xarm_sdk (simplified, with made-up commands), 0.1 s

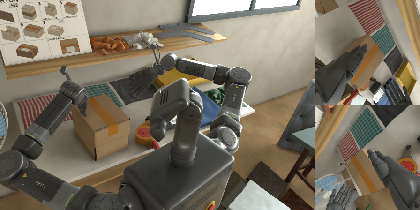R 549 -213 1138, 22 93 -28, 53 -36 -77, 30, tips 56 104 74, 27 143 97, 5 154 102, -18 145 98, -40 123 85. L 553 -54 1130, 17 -94 -30, -55 -34 76, 29, tips 55 -104 74, 27 -145 95, 4 -151 106, -18 -148 94, -40 -124 84. Base. Camera -283 412 1805, 56 -57 -60, -65 -75 10
right.set_servo_cartesian([549.0, -213.5, 1138.1, -110.2, -35.3, -1.4])
right.set_gripper_position(261)
right.move_thumb(55.5, 104.0, 74.3)
right.move_index(26.6, 143.3, 97.1)
right.move_middle(4.7, 153.7, 102.1)
right.move_ring(-17.9, 144.6, 97.6)
right.move_little(-39.7, 123.1, 85.3)
left.set_servo_cartesian([553.4, -54.3, 1129.9, 111.2, -35.0, -2.4])
left.set_gripper_position(257)
left.move_thumb(55.2, -103.8, 74.3)
left.move_index(26.5, -145.1, 95.3)
left.move_middle(4.1, -150.6, 105.7)
left.move_ring(-17.6, -147.8, 94.2)
left.move_little(-40.2, -124.4, 83.6)
base.move(0.0, 0.0, 0.0)

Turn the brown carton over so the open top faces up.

right.set_servo_cartesian([548.9, -214.0, 1138.0, -110.1, -35.3, -1.4])
right.set_gripper_position(260)
right.move_thumb(55.0, 103.8, 74.3)
right.move_index(27.2, 143.6, 97.1)
right.move_middle(4.7, 153.7, 102.2)
right.move_ring(-18.0, 144.5, 97.6)
right.move_little(-39.7, 123.2, 85.5)
left.set_servo_cartesian([553.2, -54.8, 1129.9, 111.3, -35.0, -2.4])
left.set_gripper_position(255)
left.move_thumb(55.2, -103.8, 74.4)
left.move_index(26.5, -145.2, 95.5)
left.move_middle(4.1, -153.1, 102.1)
left.move_ring(-17.7, -147.9, 94.3)
left.move_little(-40.2, -124.5, 83.7)
base.move(6.6, 33.7, -1.2)
